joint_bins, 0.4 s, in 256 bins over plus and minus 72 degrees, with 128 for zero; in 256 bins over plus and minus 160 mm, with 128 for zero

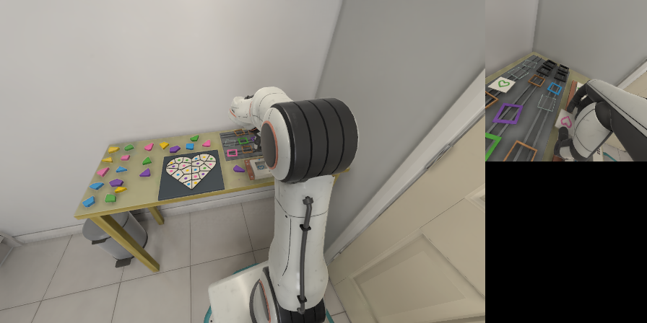R joints 8 12 106 -65 74 99, 587 -213 50, 18 -5 -98, -22 -98 1, 24, tips 24 35 155, 23 99 157, 9 62 97, -14 59 86, -30 57 78. Torso joints 332. Base. Camera 18 128 603, 68 -25 -69, -34 -94 0

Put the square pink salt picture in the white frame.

128 140 111 125 166 142 16 128 128 128 128 128 128 128 128 128 128 128 128 128 128 128 128 128 128 128
